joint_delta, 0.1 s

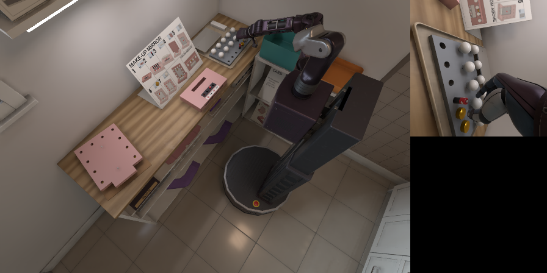R joints 86 79 -110 87 52 -27 7, 512 -499 881, 16 -47 -86, 95 32 0, 16, tips 13 19 105, 12 59 106, 5 36 62, -9 34 55, -18 33 50. Torso joints 653. Base. Camera 59 532 1817, 27 -34 -90, -83 -55 -4

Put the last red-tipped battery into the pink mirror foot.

R487490499488490512514499t499500500i500499499m500500500r500500500l501500499 B500500500
